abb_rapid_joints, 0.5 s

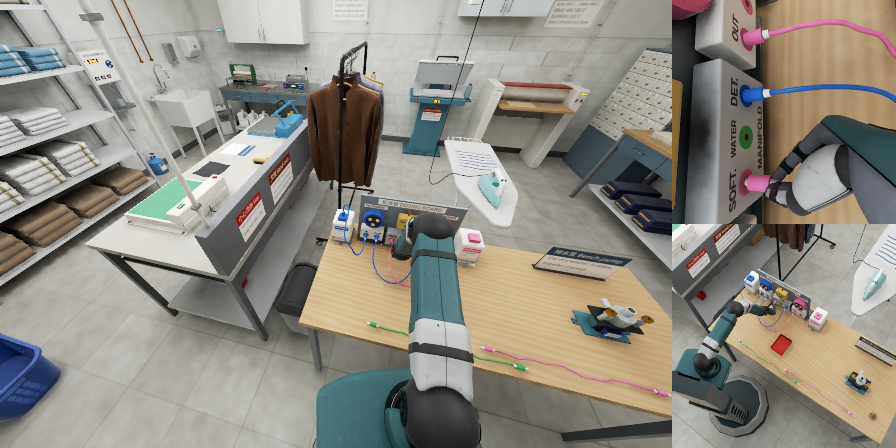R joints 15 68 85 -11 136, 733 -163 881, 91 20 -37, -23 -51 -83, 0, tips 15 37 124, 16 56 125, 6 44 66. Torso joints 769. Base. Camera 22 167 1726, 72 -5 -69, -7 -100 0
MoveAbsJ [14.6,68.1,84.9,-10.6,136.0], vmax, fine, tool0;
g_MoveTo 0.0;
Set_thumb [14.9,37.2,124.0];
Set_index [16.2,56.2,125.1];
Set_middle [6.3,43.9,66.0];
Set_torso [768.6];
Set_base [0.0,0.0,0.0];

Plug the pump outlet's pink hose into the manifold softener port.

MoveAbsJ [14.4,68.7,82.0,-8.2,136.1], vmax, fine, tool0;
Set_thumb [17.7,62.2,113.4];
Set_index [20.5,32.8,114.0];
Set_middle [6.3,44.3,64.4];
